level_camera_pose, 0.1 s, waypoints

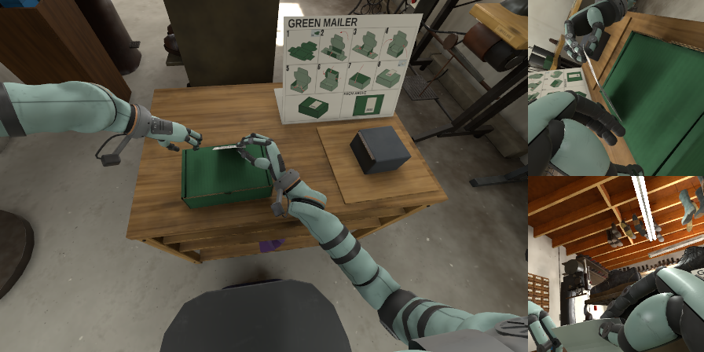R -39 379 284, -94 14 33, 16 -67 73, 0, tips 13 36 103, 18 45 104, 3 47 105. L -182 417 311, 0 97 26, -99 4 -16, 32, tips 13 -17 104, 18 -62 105, 4 -62 105. Base. Head -8 46. Camera 535, 3 87 49, 100 -4 0
R490595321406514533516433573000t500500500i500500500m500500500 L454604328500597526401504484032t500500500i500500500m500500500 B500500500 E500500

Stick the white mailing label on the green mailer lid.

R491603316406513532516434573000t501505498i500496498m500498499 L473607330499597526402504483032 E501500
